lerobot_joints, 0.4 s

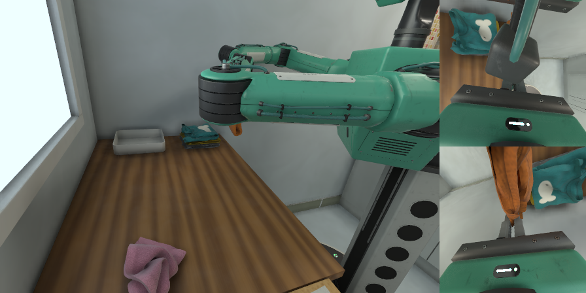R joints 102 37 -99 98 89 -104 -62, 601 -234 1021, 0 -34 -94, 85 49 -18, 8. L joints 87 19 -83 105 82 -61 26, 541 -119 1022, 15 -57 -81, -88 -45 15, 5. Torso joints 611. Base. Camera 347 763 1227, 25 -88 -41, -95 -30 8
{"right_j1.pos": 102.3, "right_j2.pos": 36.9, "right_j3.pos": -99.4, "right_j4.pos": 98.2, "right_j5.pos": 89.3, "right_j6.pos": -103.6, "right_j7.pos": -62.4, "right_grip.pos": 7, "left_j1.pos": 86.9, "left_j2.pos": 19.4, "left_j3.pos": -83.1, "left_j4.pos": 104.6, "left_j5.pos": 82.0, "left_j6.pos": -61.0, "left_j7.pos": 26.0, "left_grip.pos": 5, "t1.pos": 610.5, "forward.pos": 0.0, "left.pos": 0.0, "turn_left.pos": 0.0}

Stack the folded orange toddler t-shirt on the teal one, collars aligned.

{"right_j1.pos": 101.8, "right_j2.pos": 35.4, "right_j3.pos": -101.3, "right_j4.pos": 92.8, "right_j5.pos": 84.5, "right_j6.pos": -103.6, "right_j7.pos": -67.3, "right_grip.pos": 6, "left_j1.pos": 84.6, "left_j2.pos": 17.0, "left_j3.pos": -82.6, "left_j4.pos": 99.1, "left_j5.pos": 79.6, "left_j6.pos": -57.1, "left_j7.pos": 23.4, "left_grip.pos": 0, "t1.pos": 610.5, "forward.pos": 0.0, "left.pos": 0.0, "turn_left.pos": 0.0}
